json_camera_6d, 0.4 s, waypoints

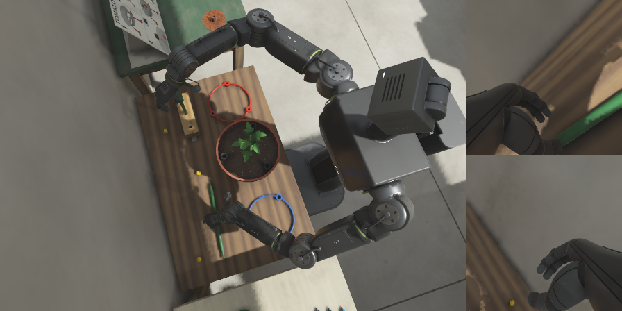R -225 -183 948, 1 24 97, -84 52 -12, 26, tips 13 20 104, 20 59 105, 5 58 105, -8 34 56, -18 33 50. L -89 283 1189, 1 26 96, 96 -27 6, 32, tips 13 -17 104, 20 -61 105, 5 -61 105, -9 -34 55, -18 -33 50. Base. Camera 1267, -1 -24 -97
{"right": {"position": [-0.225, -0.183, 0.948], "rotation": [0.535, 0.819, -0.207, -0.845, 0.521, -0.123], "gripper": 0.026, "thumb": [0.013, 0.020, 0.104], "index": [0.020, 0.059, 0.105], "middle": [0.005, 0.058, 0.105], "ring": [-0.008, 0.034, 0.056], "little": [-0.018, 0.033, 0.050]}, "left": {"position": [-0.089, 0.283, 1.189], "rotation": [-0.276, -0.926, 0.258, 0.961, -0.270, 0.060], "gripper": 0.032, "thumb": [0.013, -0.017, 0.104], "index": [0.020, -0.061, 0.105], "middle": [0.005, -0.061, 0.105], "ring": [-0.009, -0.034, 0.055], "little": [-0.018, -0.033, 0.050]}, "base": [0.000, 0.000, 0.000]}

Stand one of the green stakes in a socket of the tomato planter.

{"right": {"position": [-0.225, -0.183, 0.948], "rotation": [0.535, 0.819, -0.206, -0.845, 0.521, -0.122], "gripper": 0.025, "thumb": [0.013, 0.020, 0.104], "index": [0.020, 0.059, 0.105], "middle": [0.005, 0.058, 0.105], "ring": [-0.008, 0.034, 0.055], "little": [-0.018, 0.033, 0.049]}, "left": {"position": [-0.078, 0.285, 1.217], "rotation": [-0.200, -0.946, 0.254, 0.980, -0.196, 0.039], "gripper": 0.018, "thumb": [0.013, -0.024, 0.104], "index": [0.020, -0.054, 0.105], "middle": [0.005, -0.052, 0.105], "ring": [-0.009, -0.034, 0.055], "little": [-0.017, -0.033, 0.050]}, "base": [0.000, 0.000, 0.000]}
